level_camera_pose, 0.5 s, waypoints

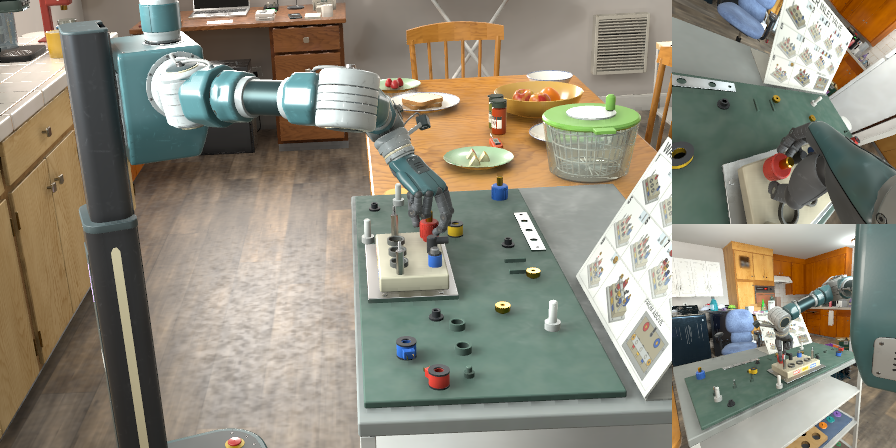R 143 662 1670, -1 100 0, 69 1 -72, 41, tips 15 18 124, 24 73 125, 6 74 125, -10 43 58, -22 42 52. Base. Camera 1548, -2 36 93, 100 5 0
R536666667499600500569501428041t500500500i500500500m500500500r500500500l500500500 B500500500

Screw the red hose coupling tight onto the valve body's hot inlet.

R536665667500600501598500521042i499502500m500501500r500498507l500498505
